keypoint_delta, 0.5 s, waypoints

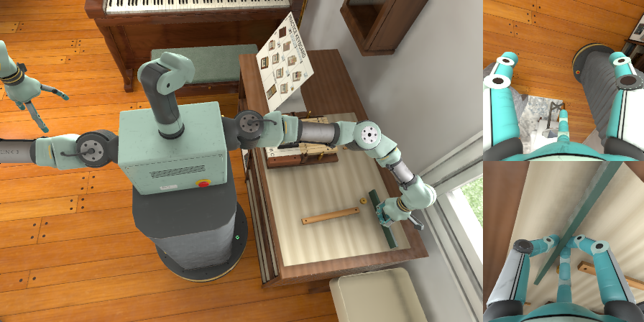R 625 1041 316, 0 100 0, -99 0 -14, 6, tips 0 -16 146, 9 6 144, -3 5 145. L -650 781 599, 0 100 0, 64 0 77, 142, tips 0 82 147, 71 -41 147, -71 -41 147. Base. Camera 1082, 4 88 47, 100 -5 0

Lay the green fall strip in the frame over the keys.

R500489500515501502485501498t500526484i474485479m527481474 L500500500 B500500500
